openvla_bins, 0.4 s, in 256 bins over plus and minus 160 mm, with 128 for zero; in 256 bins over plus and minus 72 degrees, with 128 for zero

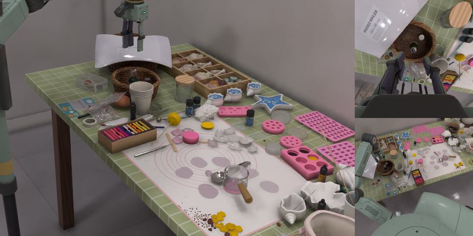R -151 -258 1795, -5 88 47, 76 34 -55, 45. Camera 829, 6 -88 -47

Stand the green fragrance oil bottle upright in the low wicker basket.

done
